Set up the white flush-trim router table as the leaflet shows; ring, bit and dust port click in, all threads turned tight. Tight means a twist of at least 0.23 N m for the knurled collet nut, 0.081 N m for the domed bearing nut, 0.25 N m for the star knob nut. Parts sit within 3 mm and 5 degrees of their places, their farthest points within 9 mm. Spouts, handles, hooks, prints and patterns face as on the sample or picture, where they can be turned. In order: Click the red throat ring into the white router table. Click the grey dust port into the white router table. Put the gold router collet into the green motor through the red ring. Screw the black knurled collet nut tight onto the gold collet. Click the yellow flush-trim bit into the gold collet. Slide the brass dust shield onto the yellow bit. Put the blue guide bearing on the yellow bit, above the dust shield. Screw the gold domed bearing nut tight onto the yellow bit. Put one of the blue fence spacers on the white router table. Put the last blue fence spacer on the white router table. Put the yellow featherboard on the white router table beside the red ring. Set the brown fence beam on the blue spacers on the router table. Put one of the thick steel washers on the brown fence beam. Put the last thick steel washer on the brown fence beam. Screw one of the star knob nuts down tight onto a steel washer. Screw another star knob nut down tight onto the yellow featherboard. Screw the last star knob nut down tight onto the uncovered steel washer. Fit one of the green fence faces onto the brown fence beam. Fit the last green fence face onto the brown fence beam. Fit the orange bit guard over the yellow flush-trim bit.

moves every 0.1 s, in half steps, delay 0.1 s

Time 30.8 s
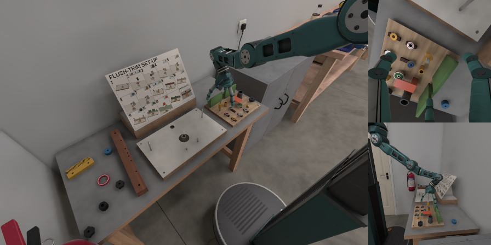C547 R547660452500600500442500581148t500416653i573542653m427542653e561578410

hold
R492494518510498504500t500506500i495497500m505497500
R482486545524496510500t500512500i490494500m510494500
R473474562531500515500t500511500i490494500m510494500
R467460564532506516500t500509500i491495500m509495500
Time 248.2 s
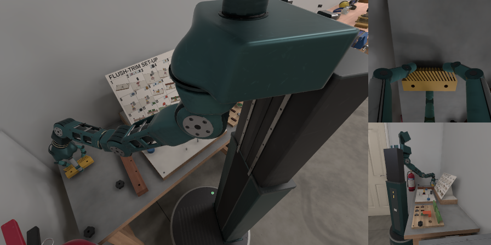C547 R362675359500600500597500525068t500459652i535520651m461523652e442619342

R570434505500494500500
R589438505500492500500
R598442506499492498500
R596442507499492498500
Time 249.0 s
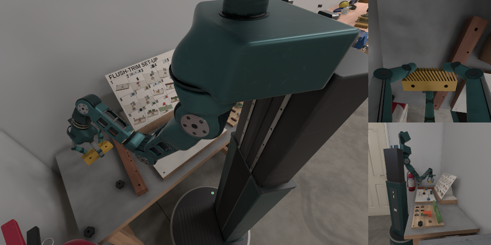C547 R396652361498600500594501534068t500460652i535520651m461523652e460635343

R522486501
hold
hold
hold
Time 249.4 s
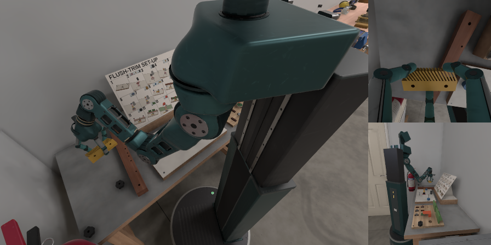C547 R399650361500600500594500535068t500460652i535520651m461523652e460635344

hold
R500494500e502494499
R500482500e502482499
R500468500e502470499
R500458500e500460500
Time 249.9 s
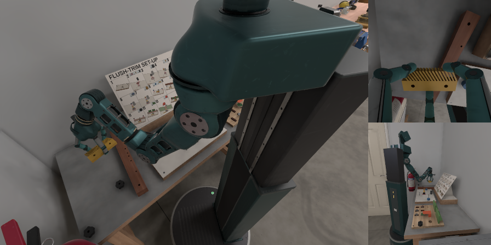C547 R399648361500600500594500535068t500460652i535520651m461523652e460631344

R500448500e496454501
R500444500e496454501
R500452500e498456501
R500458500e502458499
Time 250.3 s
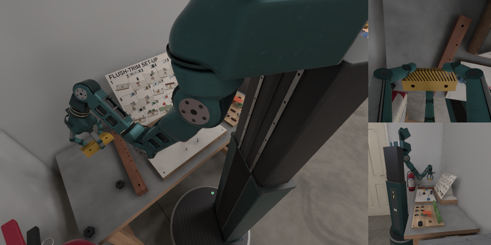C547 R399636361500600500594500535068t500460652i535520651m461523652e459621345

R500458500e502458499
R502456499e502458499
R502456499e502458499
R500458500e502458499
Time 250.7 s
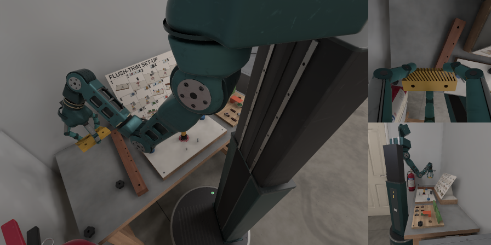C547 R399628361500600500594500535068t500460652i535520651m461523652e460612345

R500456500e500458500
R500458500e500460500
R500458500e500460500
R500460500e502460499
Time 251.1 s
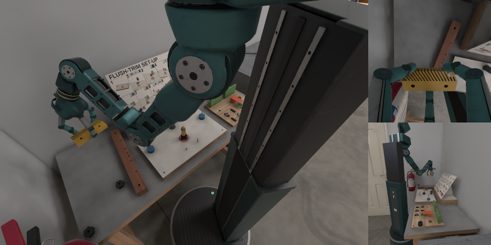C547 R399618361500600500594500535068t500460652i535520651m461523652e460603345

R500460500e502460499
R500464500e504462499
R500474500e507466495
R500486500
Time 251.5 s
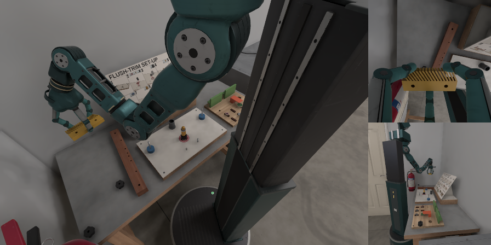C547 R399611361500600500594500535068t500460652i535520651m461523652e460595344

hold
hold
hold
R500498500
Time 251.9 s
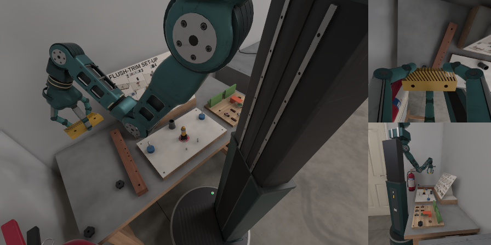C547 R399610361500600500594500535068t500460652i535520651m461523652e460594344

hold
B493500492
B479500477
B463501458
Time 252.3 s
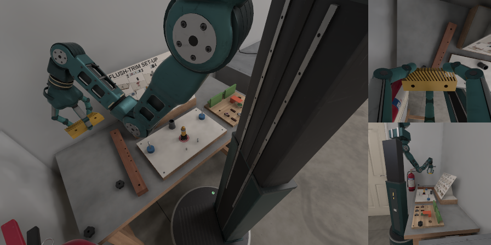C547 R401611365501600500594499533068t500460652i535520651m461523652e464594346

R515494505 B451503443
R518492508 B445503436
B446503439
R501496497501500502500 B453502448
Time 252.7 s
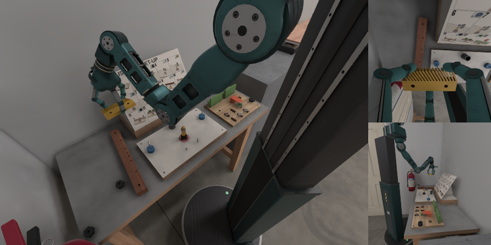C547 R439610391499600499599501514068t500460652i535520651m461523652e491594358

B466501462
R486504493 B483501481
B501500488
R487504499 B517500480
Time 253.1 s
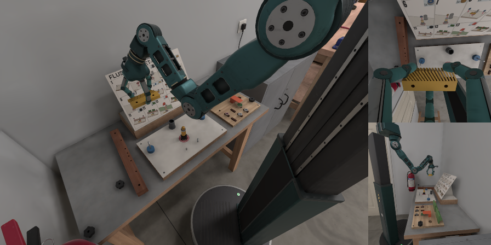C547 R449610396499600500600501508068t500460652i535520651m461523652e502595362

R490504502 B531499461
B541498446
R497502505 B547498437
B546498439
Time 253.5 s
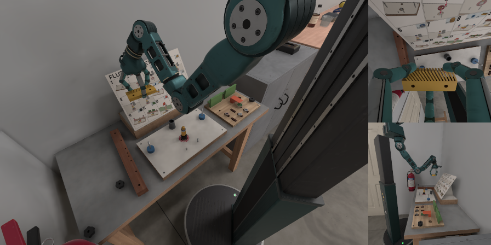C547 R443610413499600500600501494068t500460652i535520651m461523652e493595372

B540498446
B529499460
B515500480
R508494494
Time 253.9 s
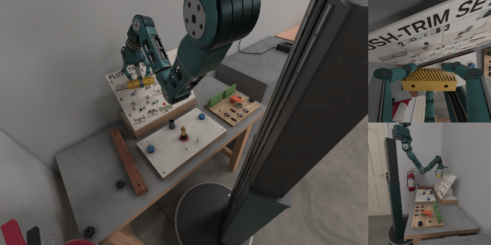C547 R441611430500600500598500482068t500460652i535520651m461523652e486595382

R506494492
hold
hold
hold
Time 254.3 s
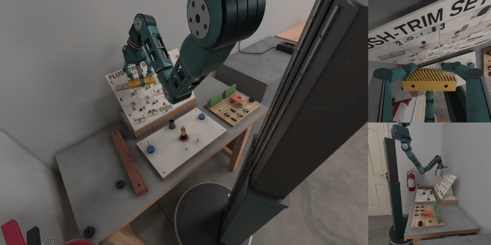C547 R442610428499600500598501482068t500460652i535520651m461523652e486595382

hold
hold
hold
R515504489500498500500
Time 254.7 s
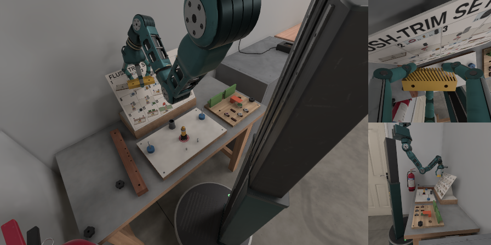C547 R442610428499600500598501482068t500460652i535520651m461523652e486595382

R525516479500496500500
R538530467500494500500
R552538457500492500500
R565544447500488500500
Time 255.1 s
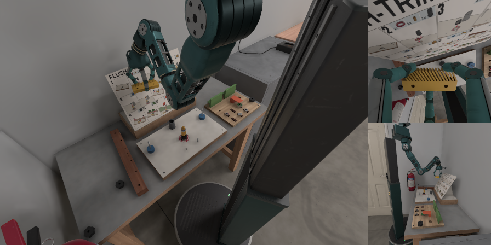C547 R451617421499600501599501487068t500460652i535520651m461523652e492600375

R571548440500486500500
R573550438498488499500
R571550440498488499500
R572550443498488499500
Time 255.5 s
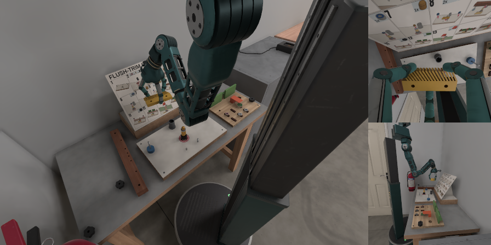C547 R466627408499600501600501497068t500460652i535520651m461523652e503608360

R573552441498488499500
R573550441498488499500
R571550440500486500500
R571550440500486500500
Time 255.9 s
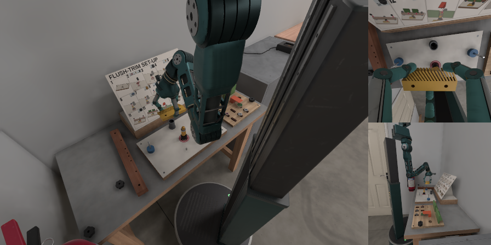C547 R479637397499600500600501505068t500460652i535520651m461523652e512611342

R570552441498488499500
R565560447498490499500
R556570455500490497500
R540578468
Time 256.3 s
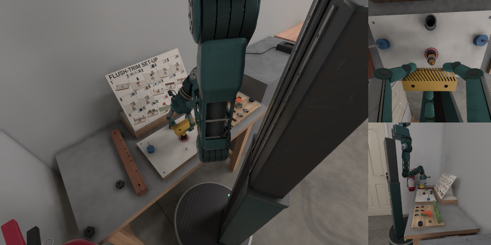C547 R493650386499600500599501513068t500460652i535520651m461523652e513609325

R524578481500496497500
R509564492
R503544497
R502522501
